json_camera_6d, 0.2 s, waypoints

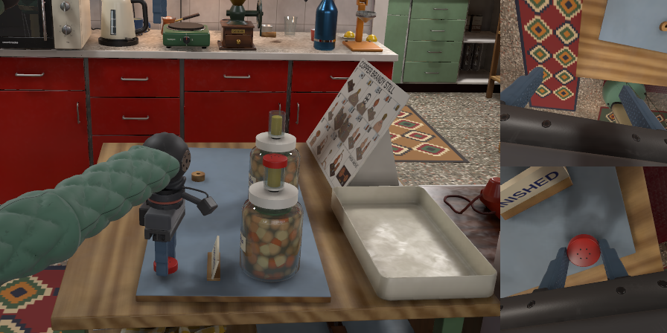R -156 177 1232, -4 93 37, -14 36 -92, 44. L -247 -415 1821, -4 93 36, 0 36 -93, 110. Camera 661, 4 -93 -36
{"right": {"position": [-0.156, 0.177, 1.232], "rotation": [0.989, 0.089, -0.120, -0.145, 0.360, -0.922], "gripper": 0.044}, "left": {"position": [-0.247, -0.415, 1.821], "rotation": [0.999, 0.035, 0.011, -0.003, 0.365, -0.931], "gripper": 0.110}}

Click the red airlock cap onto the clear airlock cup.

{"right": {"position": [-0.139, 0.131, 1.241], "rotation": [0.989, 0.086, -0.122, -0.145, 0.357, -0.923], "gripper": 0.034}, "left": {"position": [-0.248, -0.415, 1.821], "rotation": [0.999, 0.034, 0.015, 0.001, 0.365, -0.931], "gripper": 0.110}}
